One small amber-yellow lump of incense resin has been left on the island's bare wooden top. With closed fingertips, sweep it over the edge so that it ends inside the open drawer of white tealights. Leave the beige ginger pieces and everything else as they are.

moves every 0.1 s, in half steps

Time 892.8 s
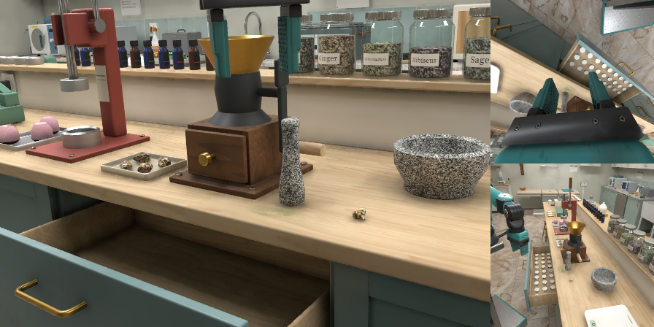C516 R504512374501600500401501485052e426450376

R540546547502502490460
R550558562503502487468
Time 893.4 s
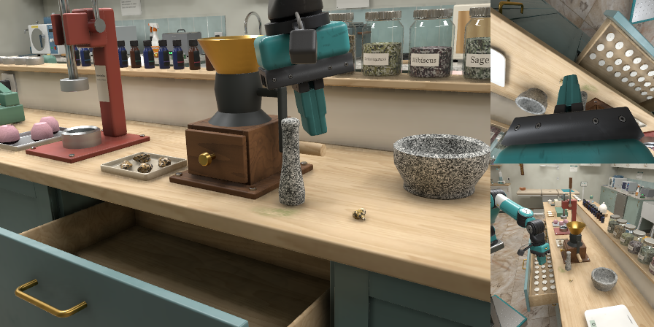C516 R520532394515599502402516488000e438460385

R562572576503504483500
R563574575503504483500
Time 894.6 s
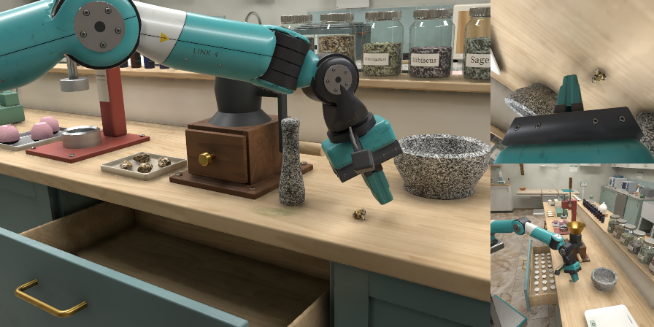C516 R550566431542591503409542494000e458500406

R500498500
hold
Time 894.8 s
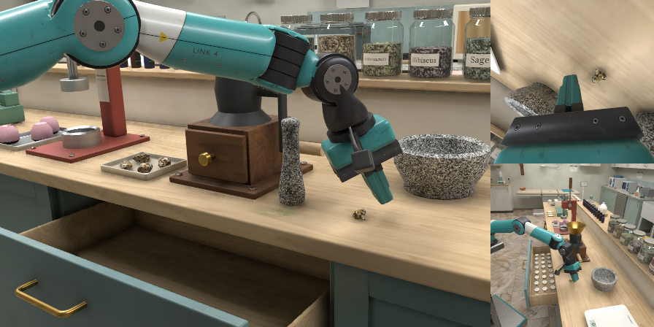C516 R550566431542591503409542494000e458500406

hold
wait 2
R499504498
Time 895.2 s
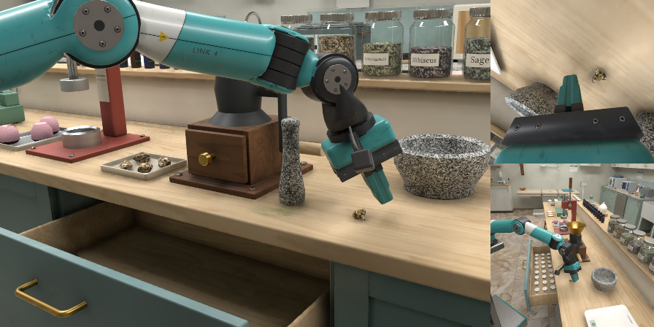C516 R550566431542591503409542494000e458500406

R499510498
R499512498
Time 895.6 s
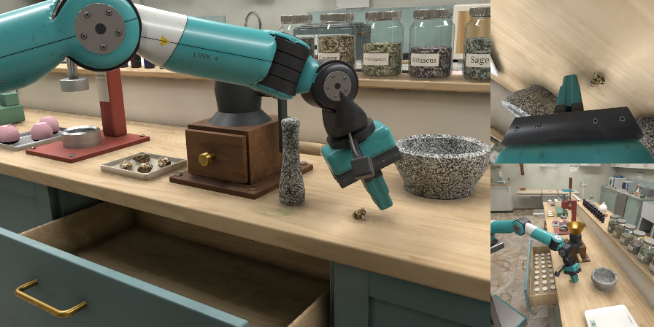C516 R550568430542591503409542494000e458501406

R500512500
R497512499
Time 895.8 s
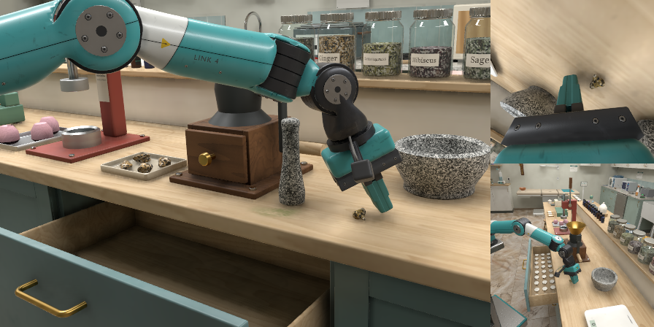C516 R550570430542591503409542494000e458501406

R497512499
R500510500
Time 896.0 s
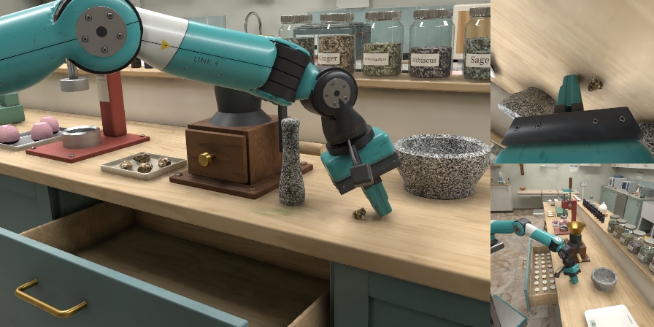C516 R550571430542591503409542494000e458501406

R500512500
R500512500
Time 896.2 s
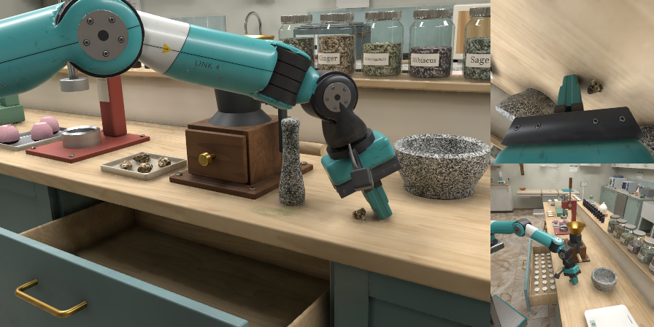C516 R550572430542591503409542494000e459502406

R500512500
R500500500
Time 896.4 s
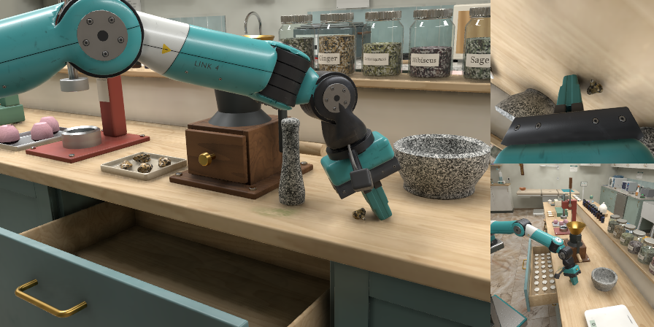C516 R550572430542591503410542494000e459502406

hold
hold
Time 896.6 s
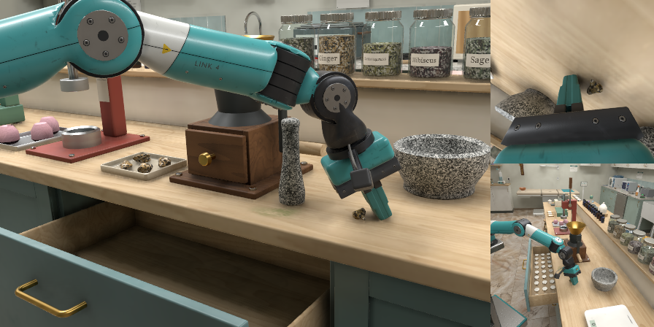C516 R550572430542591503409542494000e459502406

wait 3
R490498498
R481496498
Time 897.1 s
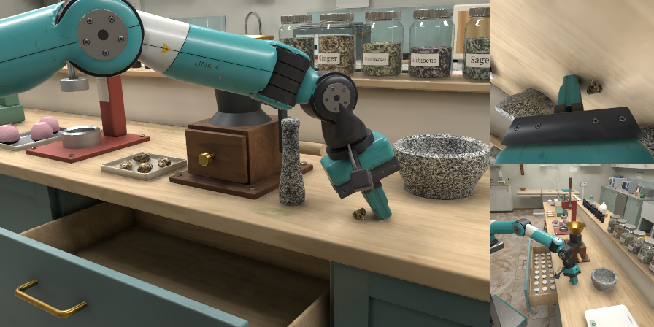C516 R550572430542591503409542494000e458501406

R477496498499500503500
R481498498499500507500
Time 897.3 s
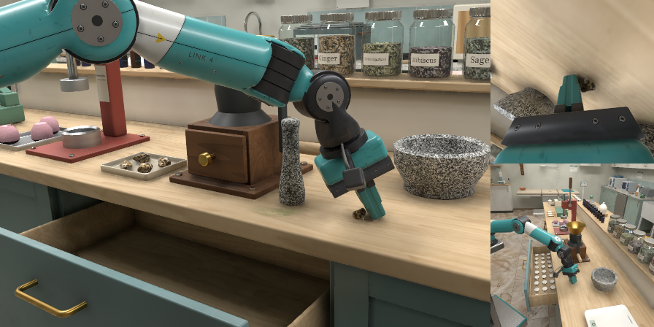C516 R547572430541591503409542494000e457498406

R479500498499500516500
R477500498498500523500
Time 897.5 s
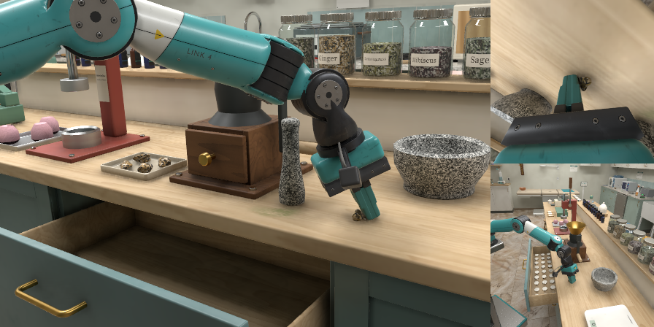C516 R545572430537593502407537494000e457497406

R471502497499500528500
R465504498498500530500
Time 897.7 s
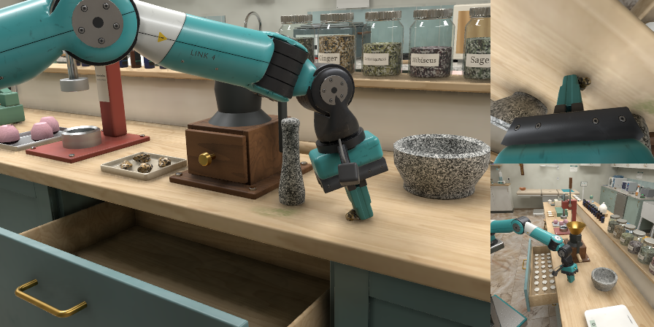C516 R542572430528596502404528494000e458499406

R460502496499500528500
R457502500498500523500
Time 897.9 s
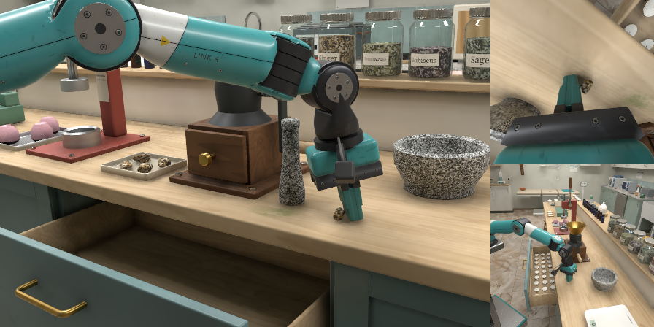C516 R538572429517598501402517494000e458500406

R460500496499500516500
R461502498
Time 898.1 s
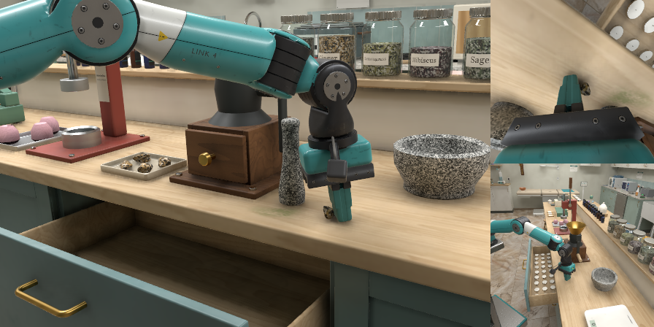C516 R534573429511599501401511494000e458498405

R464500496500500504500
R470498499
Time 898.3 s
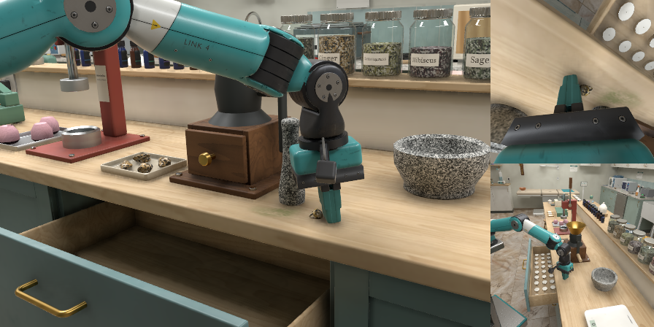C516 R530573429510600501401510494000e456494405

R482500500
hold
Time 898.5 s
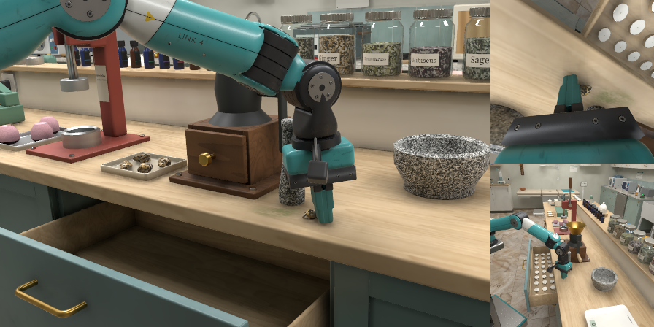C516 R528572429510600501401510494000e455491405

hold
hold
R499500507
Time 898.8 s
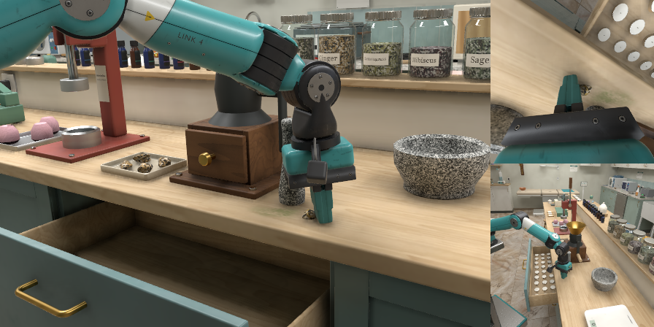C516 R528573429509600501401509494000e455491405

R496498513
R488498511
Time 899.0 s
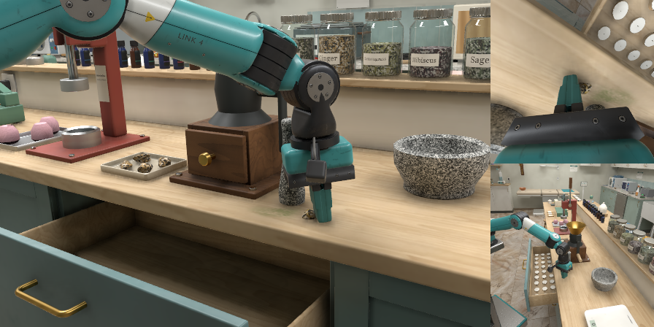C516 R527573430509600501401509494000e455492406

R479498504503500501500
R472500499
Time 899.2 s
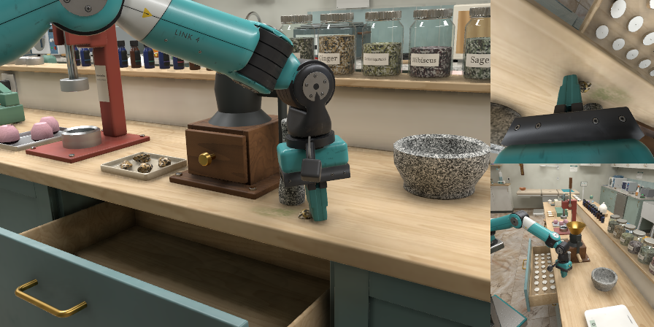C516 R525572431509600501401509494000e454490406

R467498497503500501500
R459498499505500502500
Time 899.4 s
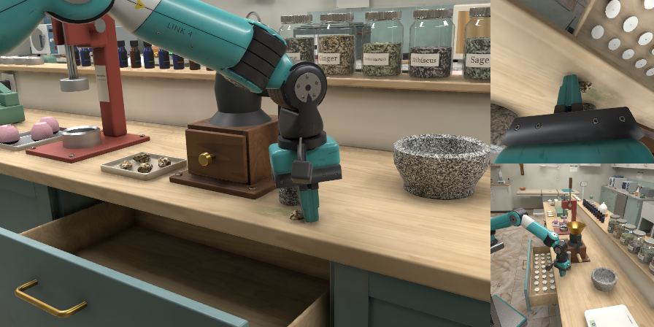C516 R522572430509600502401509494000e453486405

R453498497
R451498496504500500500
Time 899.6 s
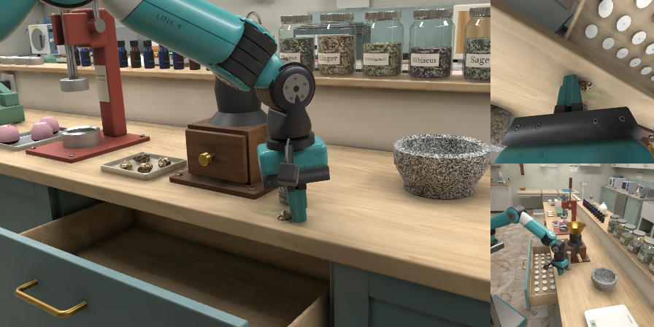C516 R517572430509600504401509494000e451482404

R452498498503498501500
R455498496
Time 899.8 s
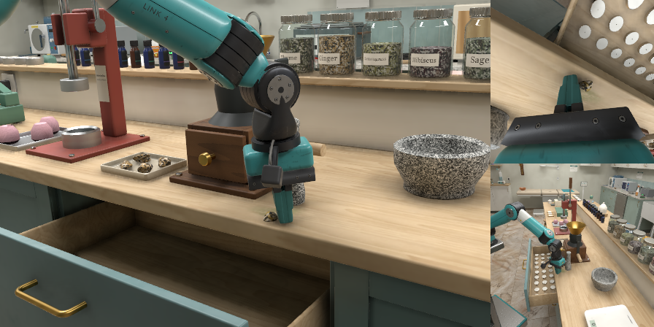C516 R512572430509599505401509494000e448478404

R461500498501500502500
R462500497
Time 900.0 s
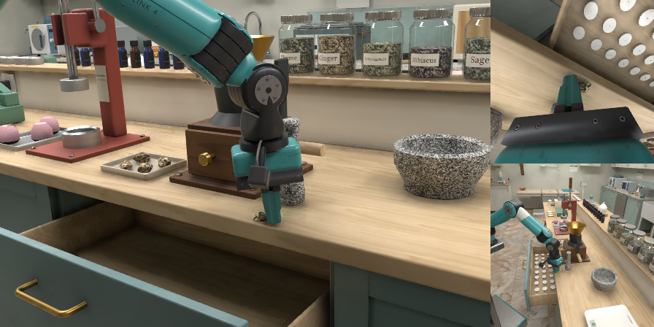C516 R509572430508599506401509493000e446475404

R463500499
R463500499
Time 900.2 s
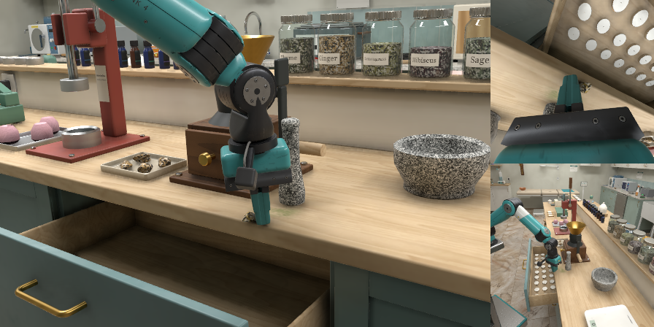C516 R504572429508600506401508494000e445472404

R465498498
R467500497
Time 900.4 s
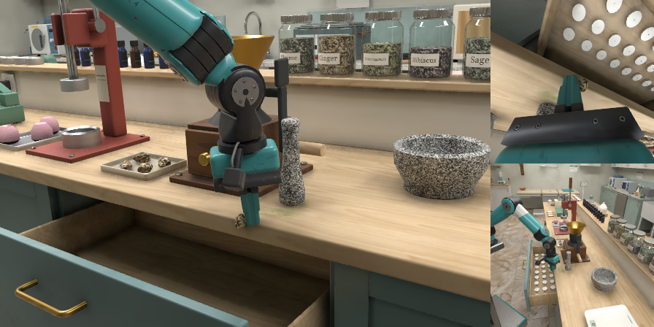C516 R500572429508599506401508494000e443470404

R471500497
R484500499
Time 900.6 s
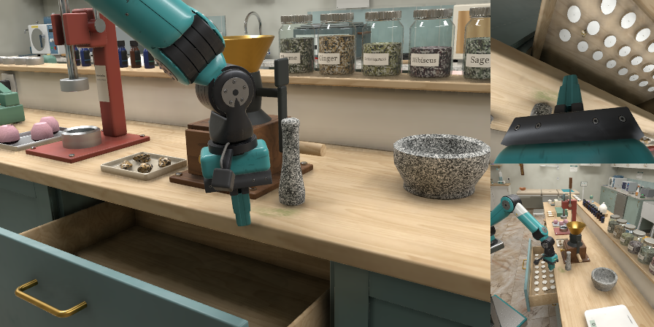C516 R497572429508600506401508494000e441469404

R493498499
hold
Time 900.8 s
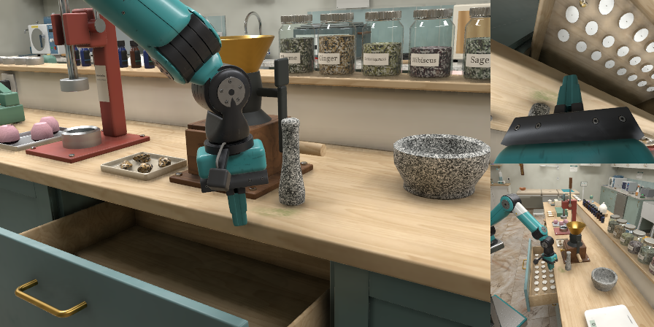C516 R496572429508600506401508494000e441468404

hold
hold
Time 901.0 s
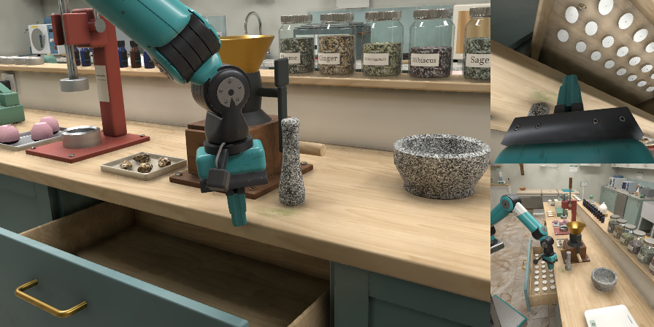C516 R496572429508600506401508494000e441468404

hold
hold
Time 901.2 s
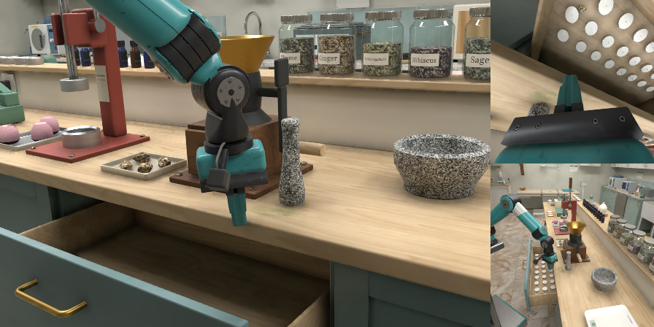C516 R496572429508600506401508494000e441468404

hold
R498486492500496500540
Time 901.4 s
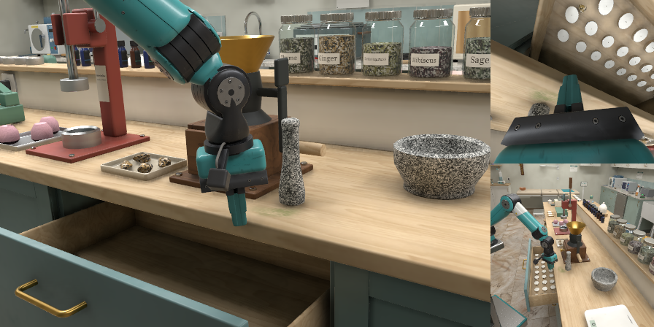C516 R496572429508600506401508494000e441468404

R495472482498490501540
R503456462496478502540
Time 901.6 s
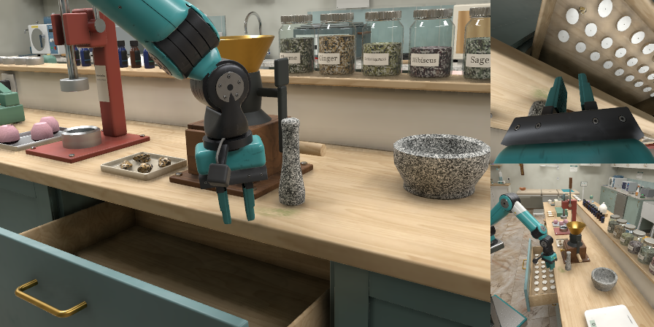C516 R496569427507600506401508490034e440466402

R516450447495464503540
R535448433494454505540
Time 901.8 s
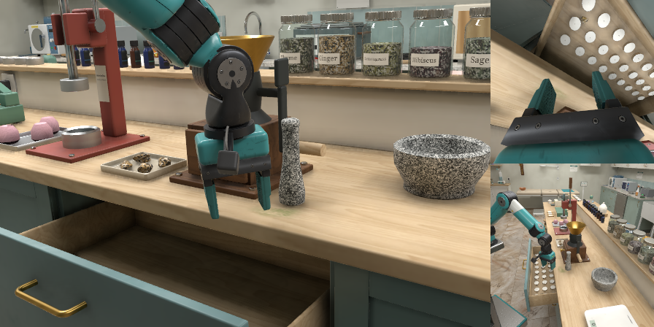C516 R497564422506600505403507478073e439464399

R551454429494448505521
R560464429494450505500
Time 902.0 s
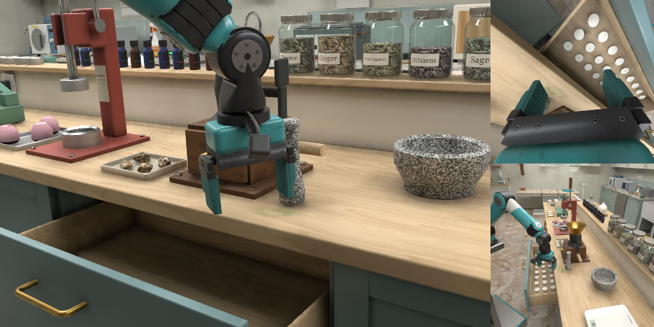C516 R503559414503600503408504460094e440464395

R557474439494456505500
R548482453495468503500
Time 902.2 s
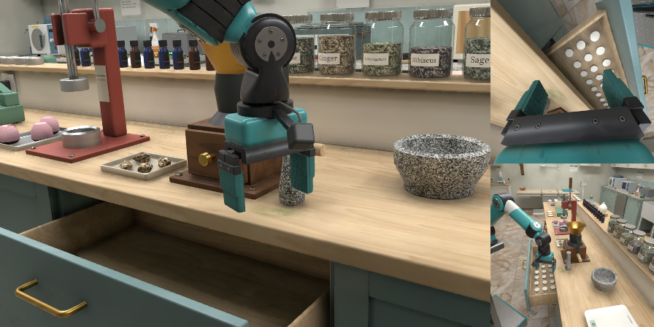C516 R509556408501600502416501445094e443466392

R534490469496478502500
R519494484
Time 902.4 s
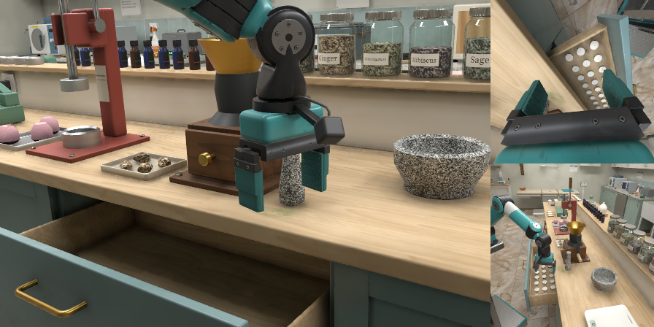C516 R512555404500600500421500438094e445468390

hold
hold
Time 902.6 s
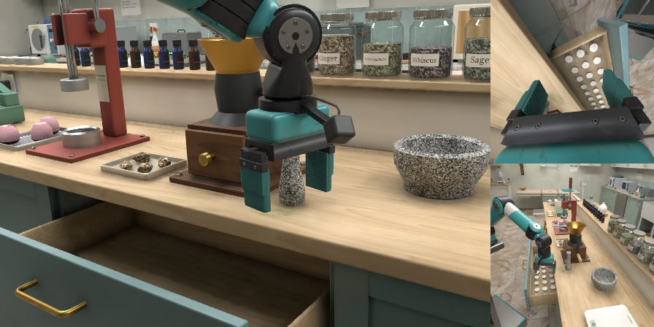C516 R513555403499600500422500437094e445469390

hold
hold
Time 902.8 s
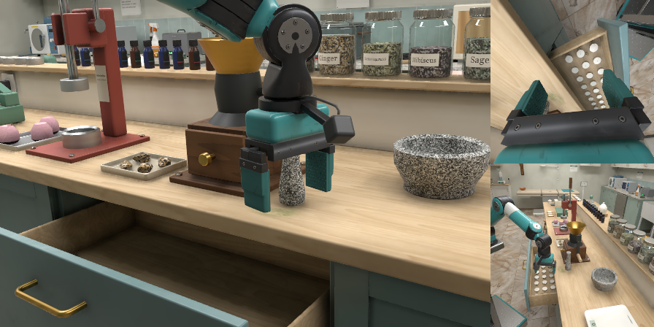C516 R513555403500600500422500438094e445468390

hold
hold
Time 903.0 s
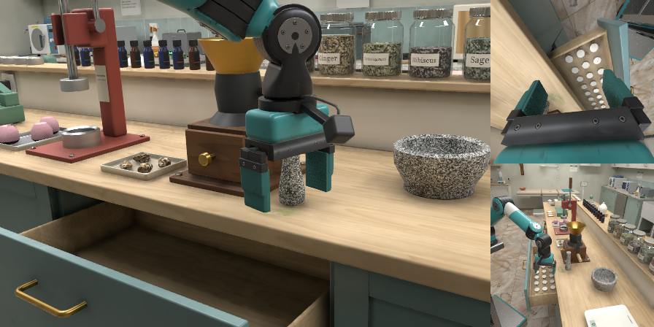C516 R513555403500600500422500438094e445468390

hold
hold
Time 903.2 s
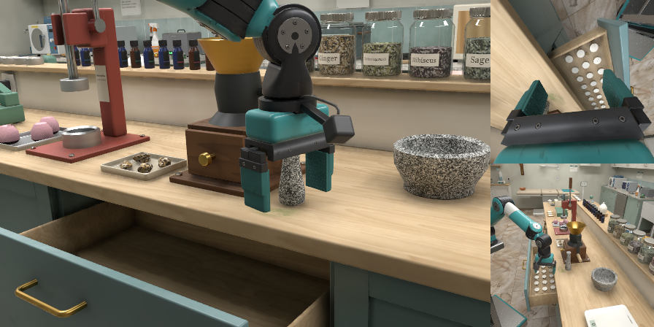C516 R513555403500600500422500438094e445468390

done
